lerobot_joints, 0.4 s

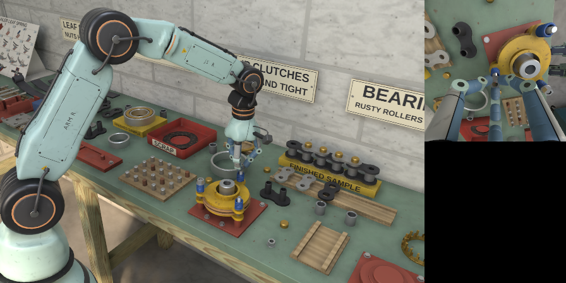R joints 27 18 92 6 60 -165, 443 -224 126, 0 0 -100, -72 69 0, 12, tips 0 -14 146, 12 7 146, -12 7 146. Torso joints 160. Base. Camera -337 -685 707, 71 51 -49, 59 -81 0
{"j1.pos": 27.0, "j2.pos": 18.2, "j3.pos": 91.6, "j4.pos": 5.7, "j5.pos": 60.0, "j6.pos": -165.5, "grip.pos": 8, "thumb_x.pos": 0.0, "thumb_y.pos": -13.9, "thumb_z.pos": 145.8, "index_x.pos": 11.7, "index_y.pos": 6.6, "index_z.pos": 146.0, "middle_x.pos": -12.0, "middle_y.pos": 7.1, "middle_z.pos": 145.7, "t1.pos": 159.9, "forward.pos": 0.0, "left.pos": 0.0, "turn_left.pos": 0.0}

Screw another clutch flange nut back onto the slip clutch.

{"j1.pos": 27.0, "j2.pos": 18.7, "j3.pos": 92.2, "j4.pos": 5.7, "j5.pos": 59.0, "j6.pos": -165.7, "grip.pos": 0, "thumb_x.pos": 0.0, "thumb_y.pos": -2.3, "thumb_z.pos": 139.9, "index_x.pos": -3.6, "index_y.pos": -2.1, "index_z.pos": 136.7, "middle_x.pos": 2.0, "middle_y.pos": -1.9, "middle_z.pos": 137.6, "t1.pos": 159.9, "forward.pos": 0.0, "left.pos": 0.0, "turn_left.pos": 0.0}
